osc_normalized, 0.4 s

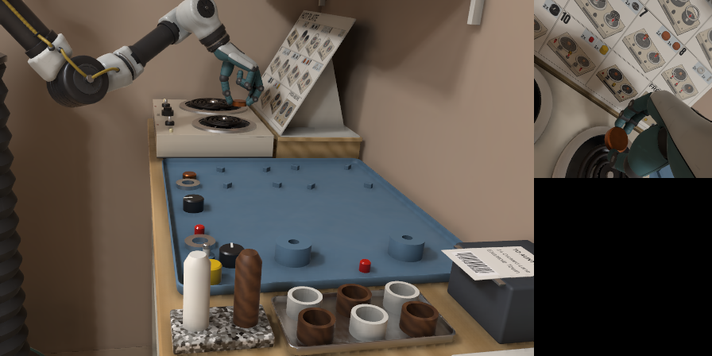R 549 -416 121, 0 -1 -100, 75 -66 1, 29, tips 16 24 124, 24 69 125, 6 68 125, -10 42 56, -22 41 51. Base. Camera -475 -1248 369, 77 55 -32, 60 -80 6

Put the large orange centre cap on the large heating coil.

[0.279, 0.507, 0.029, 0.004, -0.007, 0.279, 0.69, 0.000, 0.000, 0.000, 0.000, 0.000, 0.000, 0.000, 0.000, 0.000, 0.000, 0.000, 0.000, 0.000, 0.000, 0.000, 0.000, 0.000, 0.000]
